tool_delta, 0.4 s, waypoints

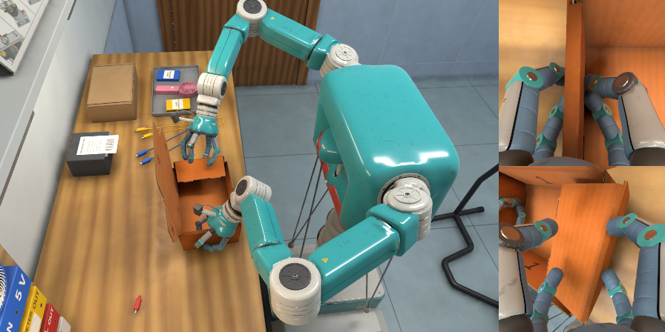R -123 866 787, -18 74 -65, 38 66 65, 64, tips 0 -38 123, 39 0 124, 0 40 123, -38 0 123. L -96 933 554, -60 78 -17, -70 -41 59, 12, tips 0 9 121, 18 0 120, 0 -16 121, -11 0 119. Base. Camera 958, 2 75 66, 100 -3 0

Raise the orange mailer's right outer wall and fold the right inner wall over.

R507512496502485508499i498500499m500498500r500500500 L496495509498501500488t500496498i496500498m500505498r501500500 B500500500
